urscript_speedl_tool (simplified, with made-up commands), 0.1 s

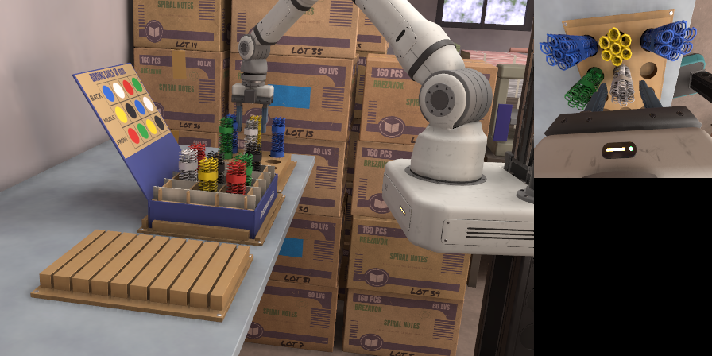R -30 329 1632, 0 100 0, 99 0 -17, 58. Base. Camera 447, 1 28 96, 100 -4 0

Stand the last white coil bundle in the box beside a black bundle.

speedl(in_tool([0.000, 0.000, 0.000, 0.00, 0.00, 0.00]), a=5)
rq_move(173)
set_base([0.000, 0.000, 0.00])
